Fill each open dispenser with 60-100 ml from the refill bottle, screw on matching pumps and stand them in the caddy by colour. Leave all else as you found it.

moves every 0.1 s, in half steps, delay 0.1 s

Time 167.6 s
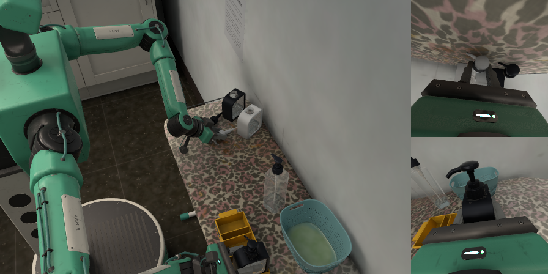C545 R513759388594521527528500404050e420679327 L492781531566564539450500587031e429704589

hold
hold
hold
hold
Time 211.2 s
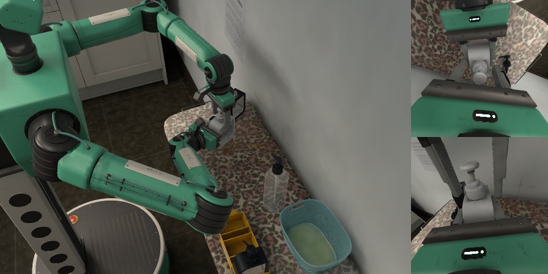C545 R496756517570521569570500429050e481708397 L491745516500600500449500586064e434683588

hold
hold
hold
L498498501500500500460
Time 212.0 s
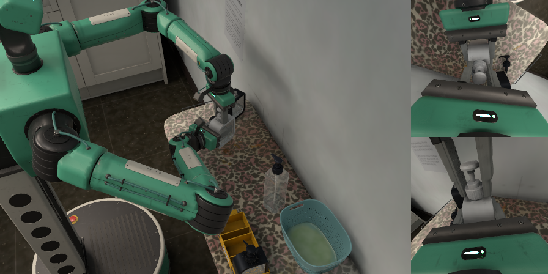C545 R497756516570521569570500429050e481708397 L491745516500600500449500586031e434683588

hold
L497498500500508500500
L497498500500546500500
L497498500499590498500
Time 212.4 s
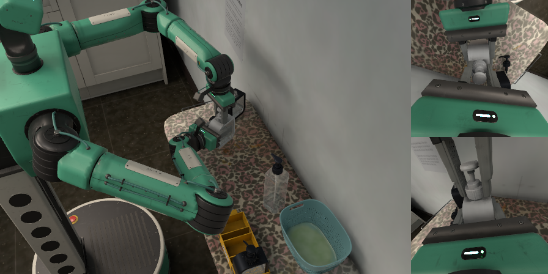C545 R496756516570521569570500429050e481709397 L491745516500600501454499589031e434683587

L497498500499612498500
R498498501 L497500500500616500500
L497500500500616500500
L499500498500616500500
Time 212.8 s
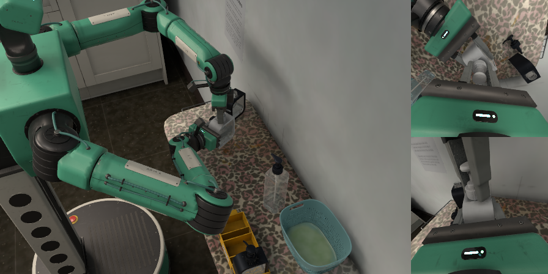C545 R496755516570520569570500429050e481709397 L491745516500600500521500598031e434683588

L497498500499616498500
L497498500499616498500
L497498500499618498500
L497500500500616500500
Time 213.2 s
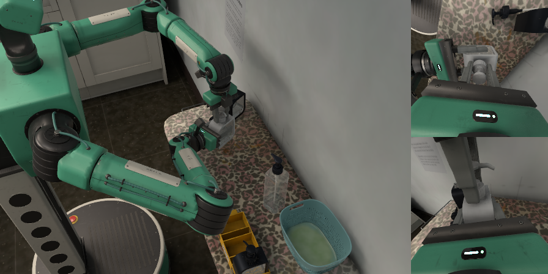C545 R497755516570520569570500429050e481709397 L491745516500600500587500550031e434683588

L499500498500616497500e502494496
L497500500499616498500
L497498500499616498500
L497500500499616498500
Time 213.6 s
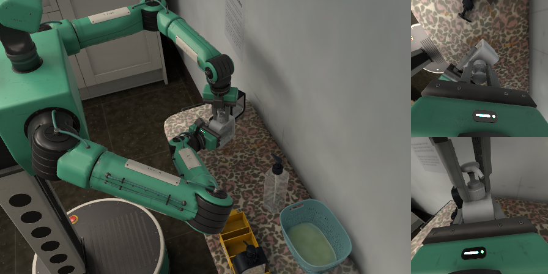C545 R497755516570520569570500429050e480708397 L491745516499600500595501468031e434681587

L499498498499618498500
L499498498499616498500
L497498500499616498500
L497498500499612498500
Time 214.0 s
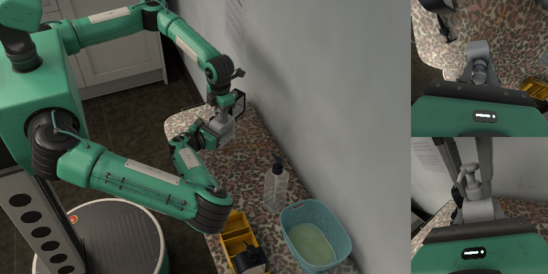C545 R496756516570520569570500429050e480708397 L491746516499600501540501408031e434681587

L497498500499584498500
L497498500499556498500
L497498500499542498500
L497498500499538498500
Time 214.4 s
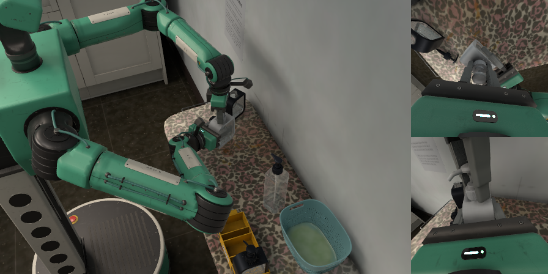C545 R496755516570520568570499429050e480708397 L491746516500600501479501402031e434681587

L497498500499528498500
L497498500499518498500
L497498500499514498500
L497498500499514498500
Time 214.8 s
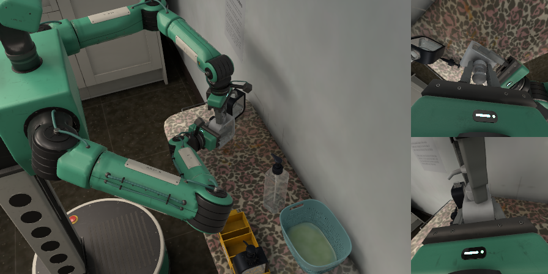C545 R496755516570520568570499428050e481708397 L491746516500600501459501409031e434681587

R497498500500500500500 L498498501500500500500
hold
hold
hold
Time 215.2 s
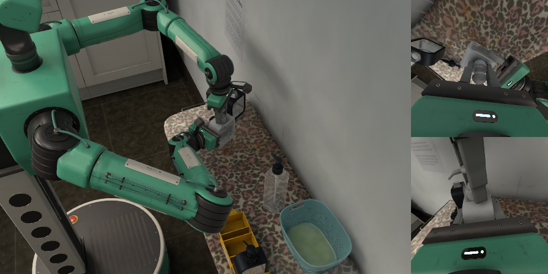C545 R497756516570521568569500428050e480708397 L492746516500600501458501409031e434681587

hold
hold
hold
hold
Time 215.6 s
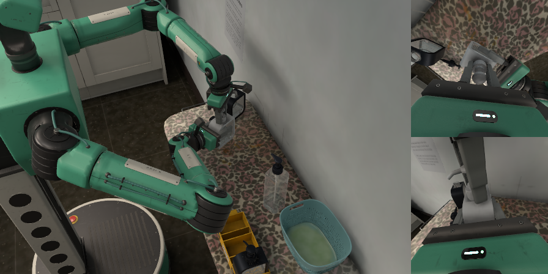C545 R497756516570521568569500428050e481708397 L492746516500600501458501409031e434681587

hold
hold
hold
hold
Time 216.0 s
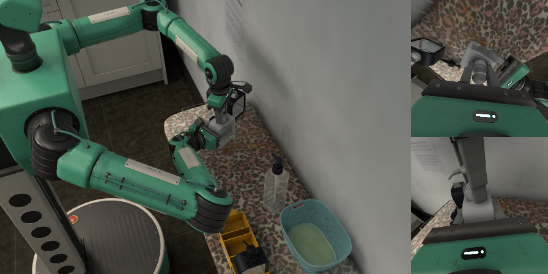C545 R497756516570521568569500428050e481708397 L492746516500600501458501409031e434681587

hold
hold
hold
hold
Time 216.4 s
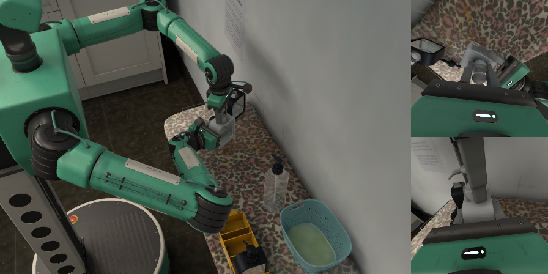C545 R497756516570521568569500428050e480708397 L492746516500600501458501409031e434681587

hold
hold
hold
hold
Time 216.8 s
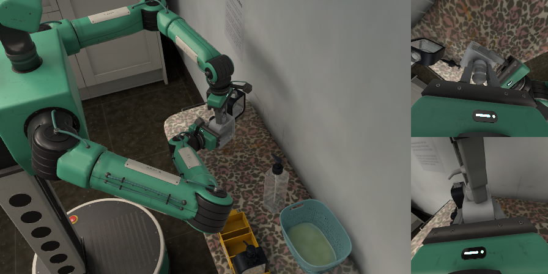C545 R497756516570521568569500428050e480708397 L492746516500600501458501409031e434681587

hold
hold
L497498500500500500531
hold
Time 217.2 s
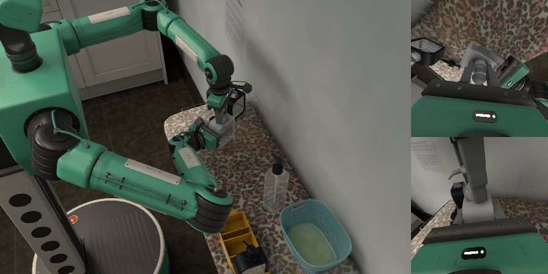C545 R497756516570521568569500428050e480708397 L492746516500600501458501409031e434681587

hold
R498496501
L497496502
L497482502
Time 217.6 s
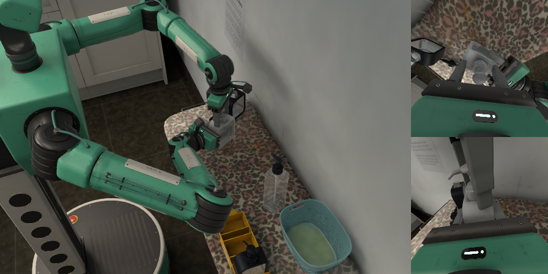C545 R496756516571521568569499428050e480708397 L492746516500600501458501409062e434681587

L497462500
L497436500
L497422502502496499496
L496430505503480498500
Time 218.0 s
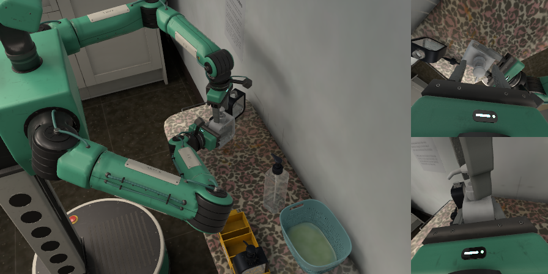C545 R497755516571521568569499428050e481708397 L491739516500600501458500409062e434677588

R498498497 L494454509505460494500
R498498484500502500500 L491478514509432488500
R497496462500506500500 L488492521511410484500
R494494432502512499500 L487498522508400481500
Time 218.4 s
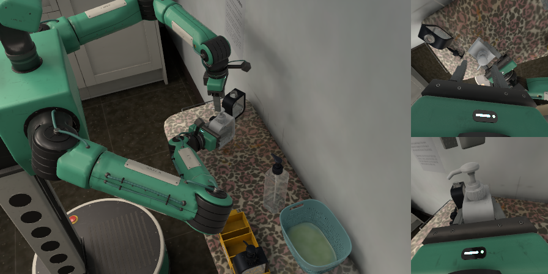C545 R497755514571521567569499427050e480708394 L491728518505600507494507400058e433670589

R494492405502516499500 L487498522506396475500
R494492389502520499500e470490420 L487498522504396472500
R495492384502520499500e464486419 L488500524501396472500
R496492385502520499500e460484417 L488508524499398468500
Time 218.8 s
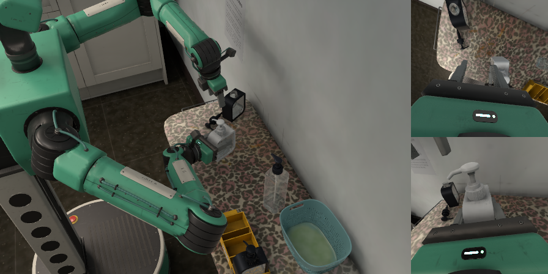C545 R496754493579520558559500420050e473706377 L488728523514597518564505424058e431667591

R496492385502520499500e454484419 L488516524498400464500
R494492385502522499500e450484420 L488526524496400461500
R494492385502522499500e446480421 L488532524492400459500
R494492385500520497500e442474423 L488540524489402456500
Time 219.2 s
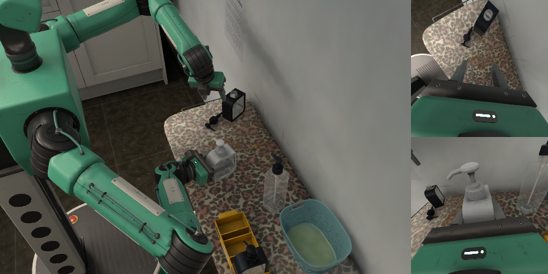C545 R495753472586519548549500413050e466704364 L486731527521594528596485477058e431669592

R494492385500520497500e439470426 L486544525488404454500
R493492388500520500500e436468431 L485550524486406451500
R494492395500520500500e438466437 L488552524485408446500
R494494419502514499500 L487554522482410443500
